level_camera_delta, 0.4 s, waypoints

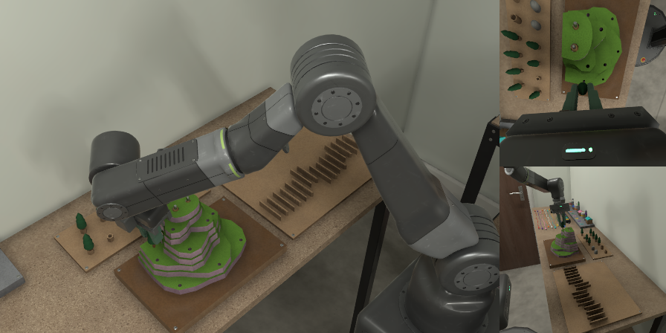R -189 834 710, 11 98 17, 81 0 -58, 18. Base. Camera 972, 0 68 73, 100 1 0

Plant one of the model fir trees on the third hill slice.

R502525499500501500497 B500500500
